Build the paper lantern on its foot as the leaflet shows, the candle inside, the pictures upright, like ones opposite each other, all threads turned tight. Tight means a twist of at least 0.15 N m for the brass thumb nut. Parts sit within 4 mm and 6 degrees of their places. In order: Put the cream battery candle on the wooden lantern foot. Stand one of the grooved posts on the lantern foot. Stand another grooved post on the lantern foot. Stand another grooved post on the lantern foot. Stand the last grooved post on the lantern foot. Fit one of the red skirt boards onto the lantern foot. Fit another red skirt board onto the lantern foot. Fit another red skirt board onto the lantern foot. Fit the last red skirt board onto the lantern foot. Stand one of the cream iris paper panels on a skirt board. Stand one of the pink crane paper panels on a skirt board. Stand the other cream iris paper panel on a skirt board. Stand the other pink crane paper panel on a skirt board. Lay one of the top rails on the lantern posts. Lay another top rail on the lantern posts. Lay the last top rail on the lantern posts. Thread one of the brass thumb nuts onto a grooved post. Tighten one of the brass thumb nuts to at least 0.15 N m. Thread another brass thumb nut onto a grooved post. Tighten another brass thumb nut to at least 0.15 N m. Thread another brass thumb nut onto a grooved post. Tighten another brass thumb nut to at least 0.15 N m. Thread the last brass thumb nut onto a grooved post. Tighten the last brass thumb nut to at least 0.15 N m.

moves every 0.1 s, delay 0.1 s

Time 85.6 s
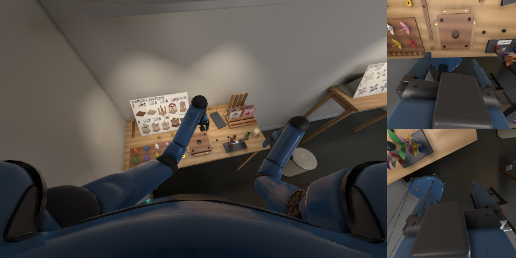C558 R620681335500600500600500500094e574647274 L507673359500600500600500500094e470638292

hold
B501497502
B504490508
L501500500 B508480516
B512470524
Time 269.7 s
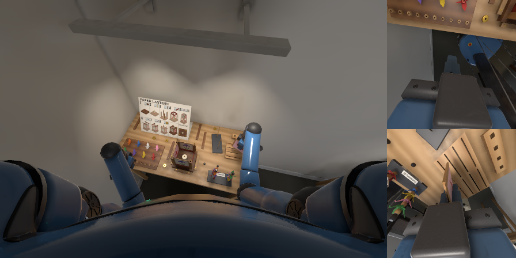C558 R573701339500600501570499572008e557653261 L410691306500600500596500473000e450654240

R452481485499520501500
R452481487499519501500
R452480488500519501500
R452480490500519501500
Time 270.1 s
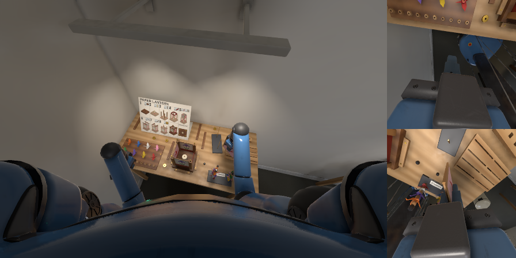C558 R552692333500600500588500548008e554654256 L410691306500600500596500473000e450654240

R452481492502519502500
R453482493504518502500
R454482493505518504500
R455482494506518505500
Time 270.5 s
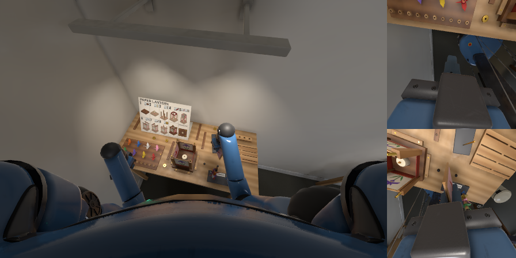C558 R532684330498600506598500522008e552654254 L410691306500600500596500473000e450654240

R455482496505518506500
R454482498504518507500
R453482499503518507500
R454484500502517507500
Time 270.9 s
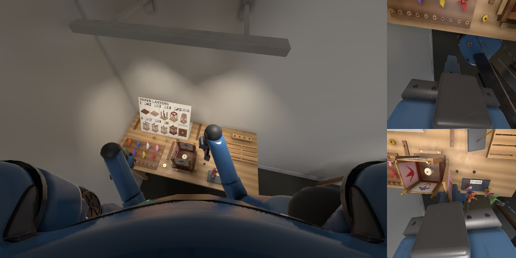C558 R512676328493599514600508495008e548653256 L410691306500600500596500473000e450654240

R461493502499514504500
R471505503495510501500
R483514503493505498500
R494518503493502497500
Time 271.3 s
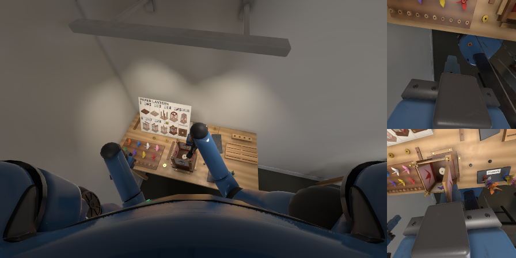C558 R499677329493599509597509479008e543652263 L410691306500600500596500473000e450654240

R498517503494500497500
R499514502495500497500
R499510501497500497500
R500506500498500498500
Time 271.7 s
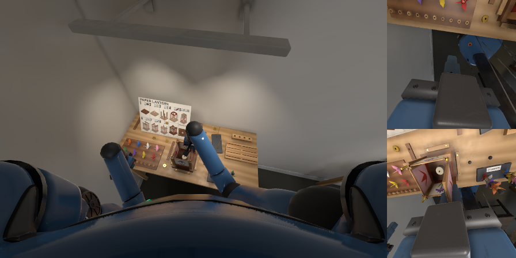C558 R498684330498600502598502478008e541651266 L410691306500600500596500473000e449654240

R500503500
hold
hold
R500500500
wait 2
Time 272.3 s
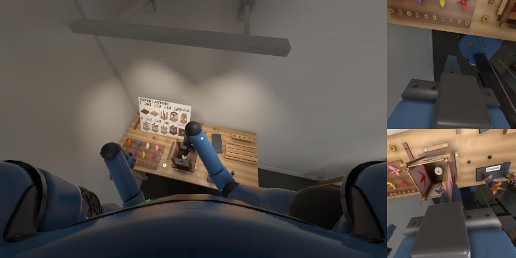C558 R498685330499600501598501478008e540651266 L410691306500600500596500473000e450654240

R500501501499500499500
R500502501
R500503501
R500504500
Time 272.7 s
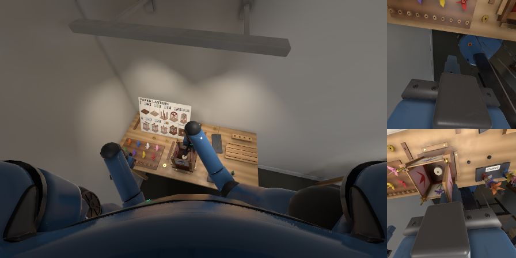C558 R498686331500600500598500478008e540651267 L410691306500600500596500473000e450654240

R500504500
R500504500
R500504500
R500503500
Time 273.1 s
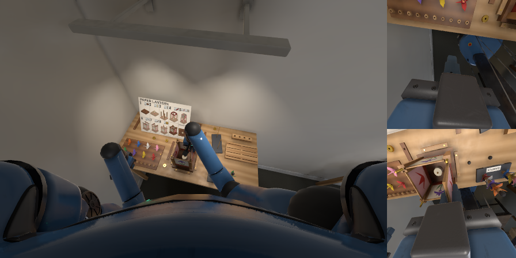C558 R498688331500600500598500478008e540651266 L410691306500600500596500473000e450654240

hold
hold
R500500499
hold
hold
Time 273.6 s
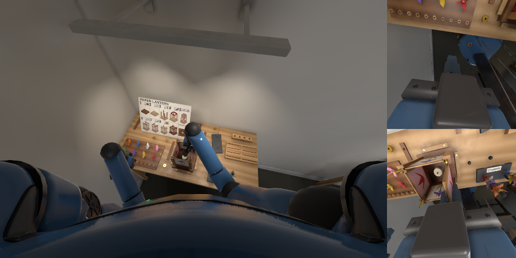C558 R498688330500600500598500478008e541651266 L410691306500600500596500473000e450654240

hold
R500510500
R500522500
R500531500
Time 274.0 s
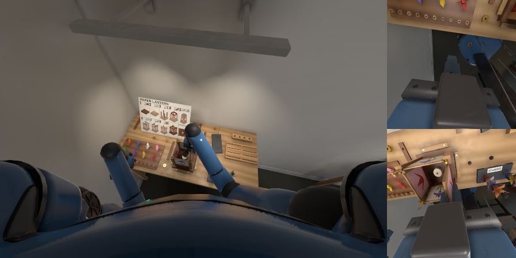C558 R498693331500600500598500478008e541651265 L410691306500600500596500473000e450654240

R500535500500500500500
R501536500
R500534500
R500527500
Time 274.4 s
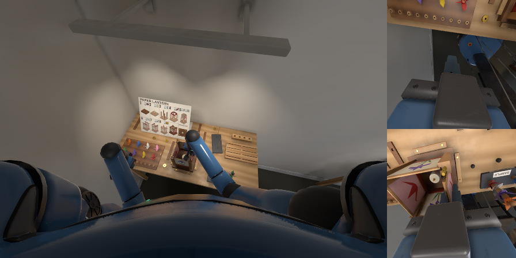C558 R498709331500600499598500478008e542651264 L410691306500600500596500473000e450654240

R500520499
R500513499
R500508500500500500510
R500504500
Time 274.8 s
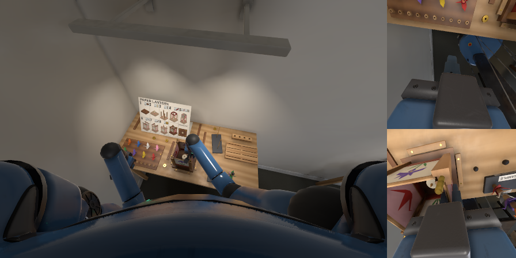C558 R498715331500600500598500478008e542651264 L410691306500600500596500473000e450654240

hold
hold
hold
hold
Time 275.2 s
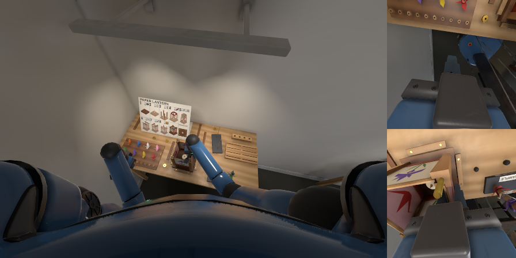C558 R498716330500600500598500478018e542651264 L410691306500600500596500473000e450654240

R500489500 L508502508500500500529
R500476500 L517505517
R500464500 L525508527500499500500
R502456500 L532510535
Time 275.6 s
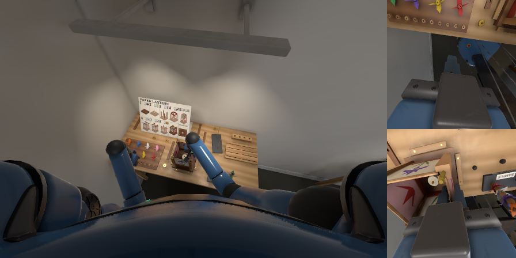C558 R498706331500600500598500478018e542652264 L417693313499600500596501473000e448654242

R510456500 L536511538500499499500
R520461498 L537511539
R534475495 L537511539501499499500
R547488494 L538511539501498500500
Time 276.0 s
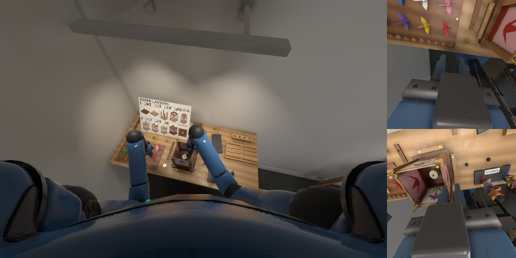C558 R507690329499600500598501478018e545652262 L433699330500600499597500475029e445654252

R552494493 L538511539
R553496493501500500500 L538511539501499499500
R553496494502500500500 L536514538501499499500
R553496494502500499500 L532520535
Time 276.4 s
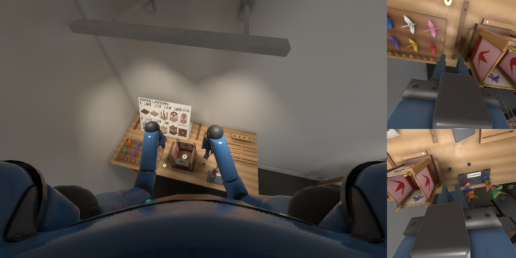C558 R530687327498600501598502478018e551654253 L449704347499600500597501477029e446652267

R552496493502500499500 L520534522500499499500
R552495493502500499500 L508547509
R552495493503500498500 L501551502
R552495493503500498500 L499547500
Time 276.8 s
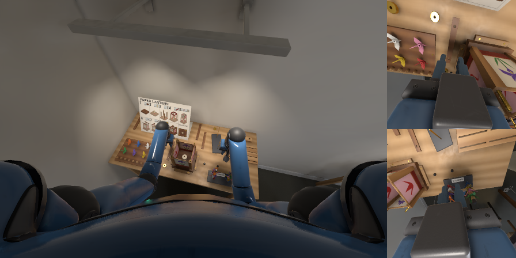C558 R552685324499600505598502478018e554654246 L455723353500600499597500477029e448649275

R553496493502500497500 L499536499501500500500
R553496494502500497500 L499524500
R554495494502500497500 L500515500
R553495494501500497500 L500509500
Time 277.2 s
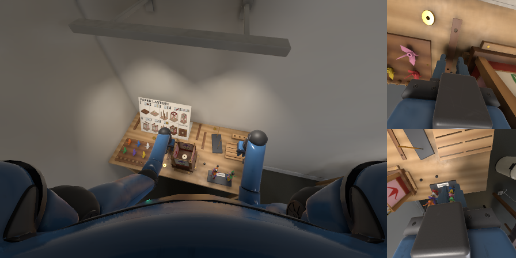C558 R575683321502600509598500478018e553654245 L455735353500600499597500477029e448648278

R551495494501500497500 L500504500
R547496494501500497500 L499502500
R536497495500500497500
R525498497
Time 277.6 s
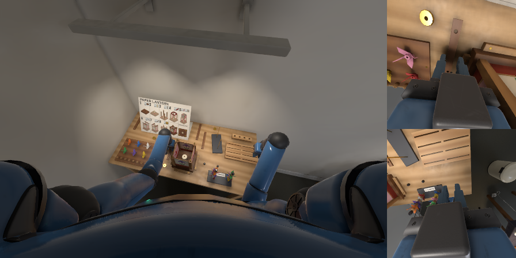C558 R595681319505599510598498478018e555654249 L454736353500600500597500477029e448648279

R513499498
hold
hold
hold
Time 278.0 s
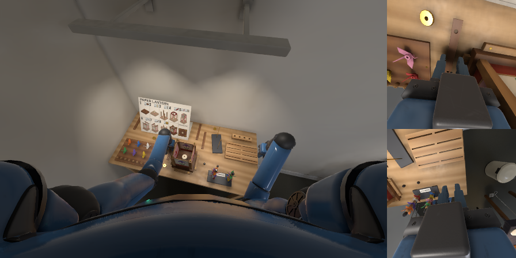C558 R598681318505599509598497478018e556654250 L454736353500600500597500477029e448648279

hold
L500508500
L500516501
L500516501
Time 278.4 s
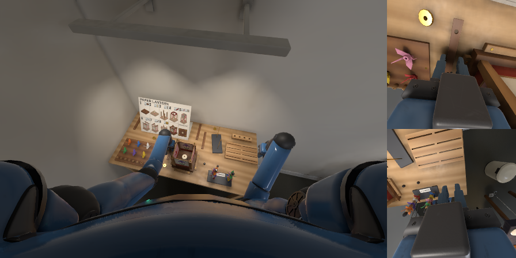C558 R598681318506599509598496478018e556654250 L454740353500600500597500477029e449647281

L500512500
L500507500
hold
hold
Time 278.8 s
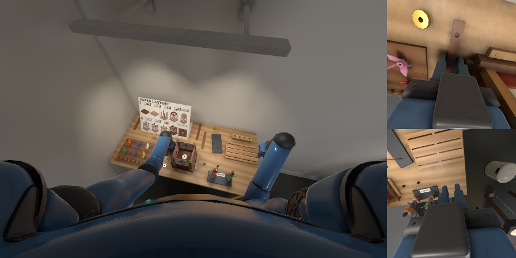C558 R598681318506599509598496478018e556654250 L454744353500600500597500477029e449646283

L500499500500500500471
hold
hold
hold
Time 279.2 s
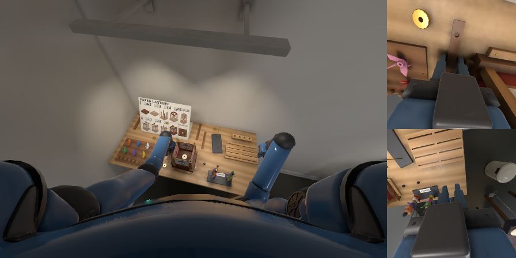C558 R598681318506599509598496478018e556654250 L454743353500600500597500477020e449646284

hold
hold
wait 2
L500492500
L500483500
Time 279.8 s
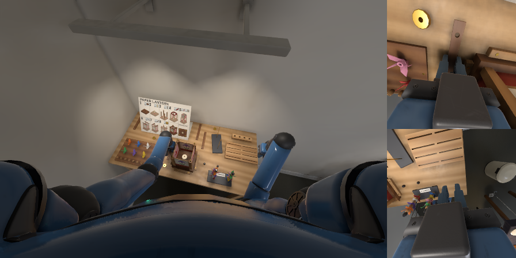C558 R598681318506599509598496478018e556654250 L454742353500600500597500477019e449646283

L500476499
L500472499
L500477499500500500500
L500485500
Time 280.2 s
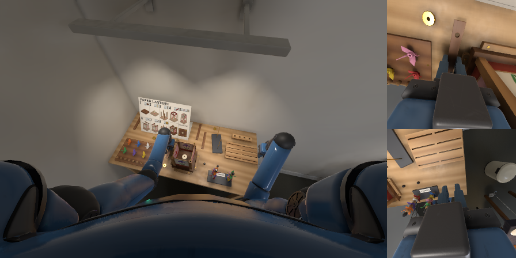C558 R598681318506599509598497478018e556654250 L454731353500600500597500477019e448649277

L500492500
L500495500
L500497500
L500498500
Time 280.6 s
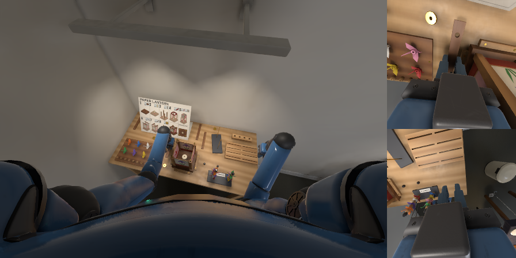C558 R598681318506599509598496478018e556654250 L454729353500600500597500477019e448649276

hold
L500499500
hold
hold
L500489500
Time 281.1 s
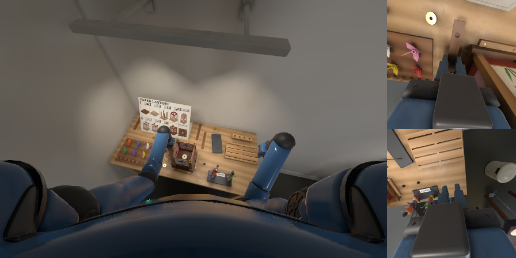C558 R598681318506599509598496478018e556654250 L454728353500600500597500477019e448649276

L500476500
L500463500
L500454499
L502449497500503500500
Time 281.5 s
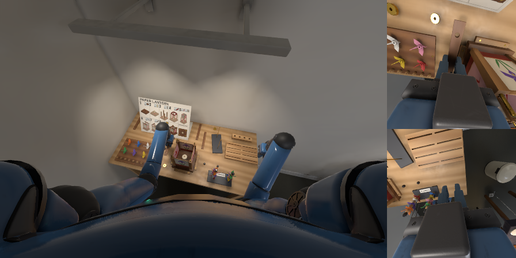C558 R598681318506599509598496478018e556654250 L454713353500600501597500477019e448650273

L504449494500508500500
L507455490499513500500
L510461487499516500500
L511467486499518500500
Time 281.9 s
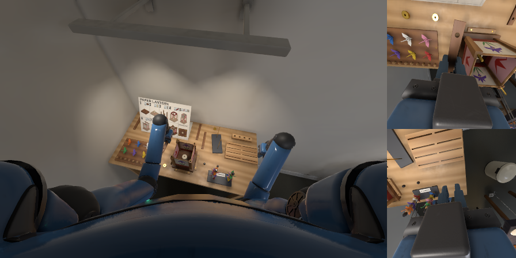C558 R598681318506599509598496478018e556654250 L457693349500600501592500461019e449651271

L511473486499519500500
L511483486500519500500
L510492486502518500500
L510496486502518499500
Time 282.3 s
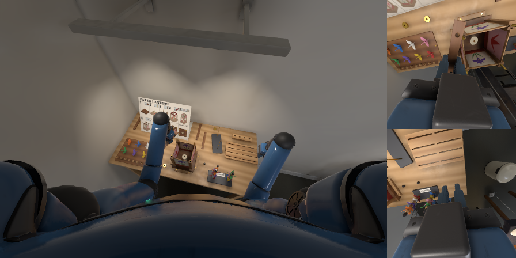C558 R598681318506599509598496478018e556654250 L462685343500600502577501436019e449651267

L510497486502518499500
L511498486502518500500
L511498486502518500500
L510499486502518500500
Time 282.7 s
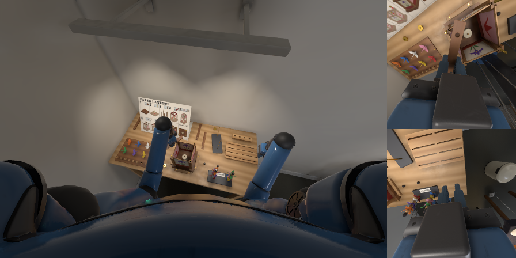C558 R598681318506599509598496478018e556654250 L467684337502600505557503418019e449653261

L510498486502518500500
L511498486502518501500
L511498486502519501500
L510498486501518500500
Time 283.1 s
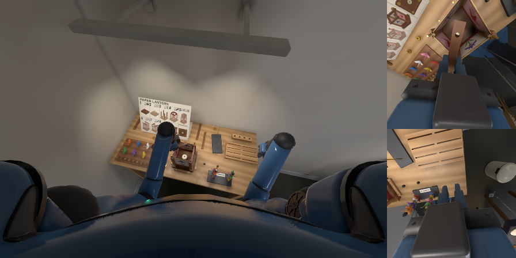C558 R598681318506599509598496478018e556654250 L471683331502600508531506405019e449654255

L510498486501518500500
L511498486502518500500
L510498487502518501500
L510498486502518501500
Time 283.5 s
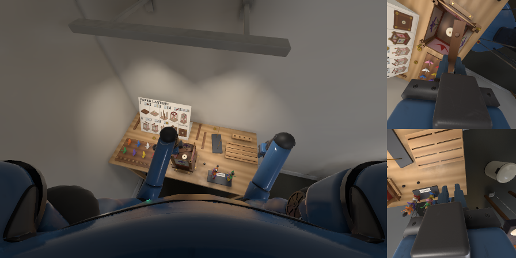C558 R598681318506599509598496478018e556654250 L476682325504600509504509400019e447654250

L510499486501518501500
L509504488498516501500
L507510491496512502500
L504513495495507502500
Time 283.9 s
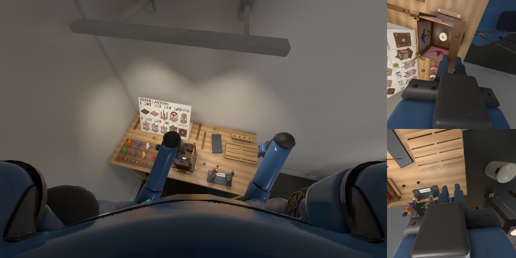C558 R598681318506599509598496478018e556654250 L480684320503600506480507402019e447654248

L502512499495503502500
L501509500496500502500
L500505500
L499503500499500501500
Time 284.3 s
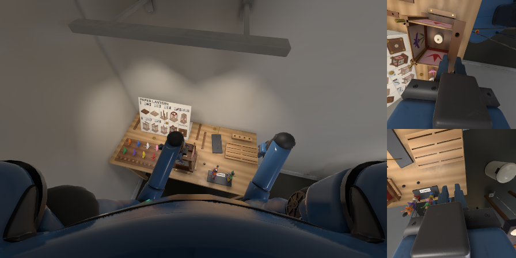C558 R598681318506599509598496478018e556654250 L480688319501600501478501403019e447654249

hold
L500500499
hold
hold
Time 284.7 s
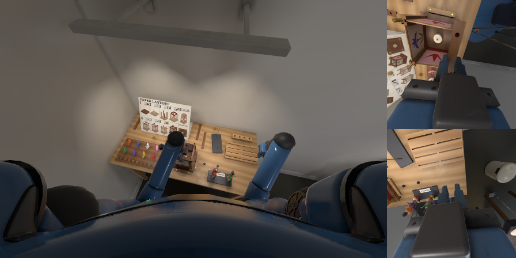C558 R598681318506599509598496478018e556654250 L480689319500600500477500403019e448654250

hold
L500502500499500500500
L499504500
L499505501499500501500
L500507500
